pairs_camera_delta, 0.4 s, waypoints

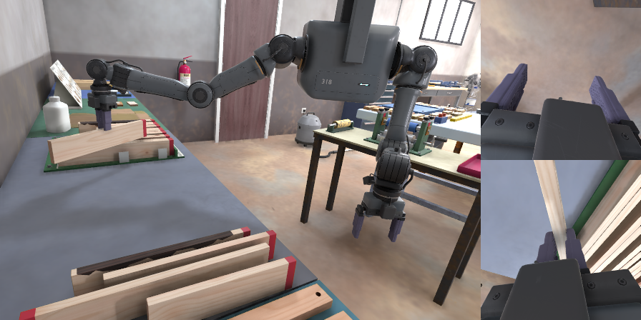R -515 -127 1079, -8 93 35, -91 -21 36, 17. L 387 215 822, -7 93 35, -99 -9 4, 94. Base. Camera 489, 7 -93 -35

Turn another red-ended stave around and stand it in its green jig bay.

R: position x=-20 y=-37 z=+98 rotation rx=-1.6 ry=+23.2 rz=+8.6 grip=-17 | L: position x=+0 y=+0 z=+0 | base forward=+0 left=+0 turn_left=+0.0
